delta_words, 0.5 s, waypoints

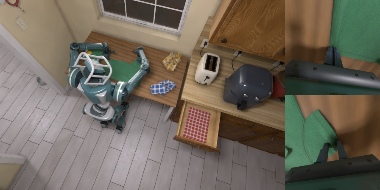R -1 1464 1107, 0 100 0, 32 0 95, 27. L -370 1464 1147, 0 100 0, -31 0 -95, 3. Base. Camera 2278, 2 91 42, 100 -2 0

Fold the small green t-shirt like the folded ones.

R left 1 down 5 near 3 tipaway 0 close 9 L left 1 down 5 tipaway 0 close 3 B500500500
